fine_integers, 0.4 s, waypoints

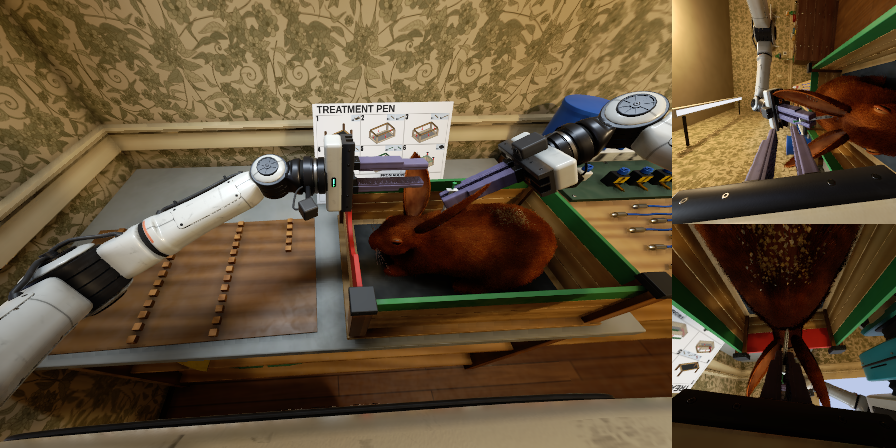R 459 -244 1032, 1 81 -58, -97 14 18, 7. L 469 -167 1090, 0 -100 -1, -17 1 -98, 24. Base. Head -3 50. Camera 147 -4 1340, 64 -3 -76, -5 -100 0
45901,-24437,103235,-14742,18632,9481,699,46890,-16740,109004,1924,-21396,21237,2400,0,0,0,-532,8709

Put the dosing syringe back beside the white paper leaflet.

46763,-26252,108654,-14684,18740,9515,0,46814,-6043,109851,1008,-22219,20915,2400,-22,-4,0,-515,8690
